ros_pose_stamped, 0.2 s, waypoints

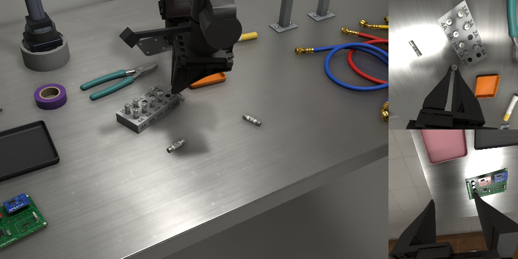R 397 -296 119, -4 1 -100, -6 100 2, 75. L 312 161 71, -5 -8 -100, -93 36 2, 9. Camera 966 -165 610, -65 37 -66, 48 88 1
right_pose: {position: {x: 0.3968, y: -0.2965, z: 0.1186}, orientation: {x: 0.032, y: -0.999, z: -0.008, w: 0.019}}
right_gripper: {position: 0.0750}
left_pose: {position: {x: 0.3125, y: 0.1613, z: 0.0713}, orientation: {x: 0.563, y: -0.825, z: 0.018, w: 0.042}}
left_gripper: {position: 0.0088}

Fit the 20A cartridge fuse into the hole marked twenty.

right_pose: {position: {x: 0.3968, y: -0.2964, z: 0.1186}, orientation: {x: 0.032, y: -0.999, z: -0.008, w: 0.019}}
left_pose: {position: {x: 0.2990, y: 0.1609, z: 0.0765}, orientation: {x: 0.558, y: -0.822, z: 0.057, w: 0.097}}
left_gripper: {position: 0.0000}
